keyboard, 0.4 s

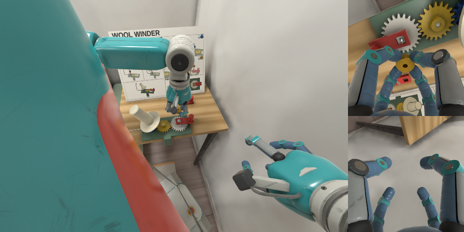R 187 252 77, 10 76 64, 78 -46 43, 56, tips 0 -35 123, 34 0 123, 0 34 123, -34 0 123. L 15 355 287, 0 100 1, -83 0 -56, 19, tips 0 16 121, 17 0 121, 0 -17 122, -16 0 121. Base. Head 54 54. Camera 1206, 0 81 59, 100 0 0

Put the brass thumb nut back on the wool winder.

L> d6 r1 s12 q3 x15
